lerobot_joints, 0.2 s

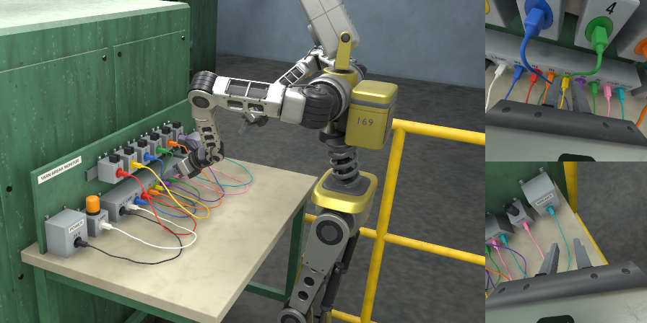R joints 94 57 -118 129 -141 74 -78, 437 -244 164, 55 -17 -81, -28 -96 0, 29. L joints 96 13 -147 98 -164 58 -42, 554 127 91, 81 2 -58, 2 -100 -1, 23. Torso joints 483. Base. Camera -284 1478 809, 36 -85 -38, -91 -41 6
{"right_j1.pos": 93.7, "right_j2.pos": 56.6, "right_j3.pos": -117.7, "right_j4.pos": 128.5, "right_j5.pos": -141.4, "right_j6.pos": 74.0, "right_j7.pos": -77.7, "right_grip.pos": 26, "left_j1.pos": 96.1, "left_j2.pos": 13.1, "left_j3.pos": -147.1, "left_j4.pos": 97.8, "left_j5.pos": -163.7, "left_j6.pos": 57.8, "left_j7.pos": -41.5, "left_grip.pos": 21, "t1.pos": 483.3, "forward.pos": 0.0, "left.pos": 0.0, "turn_left.pos": 0.0}

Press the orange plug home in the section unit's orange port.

{"right_j1.pos": 93.1, "right_j2.pos": 56.4, "right_j3.pos": -117.9, "right_j4.pos": 128.1, "right_j5.pos": -142.1, "right_j6.pos": 73.7, "right_j7.pos": -77.4, "right_grip.pos": 26, "left_j1.pos": 93.1, "left_j2.pos": 11.9, "left_j3.pos": -146.9, "left_j4.pos": 91.6, "left_j5.pos": -163.8, "left_j6.pos": 54.9, "left_j7.pos": -42.1, "left_grip.pos": 21, "t1.pos": 486.9, "forward.pos": -0.2, "left.pos": 0.1, "turn_left.pos": 0.0}
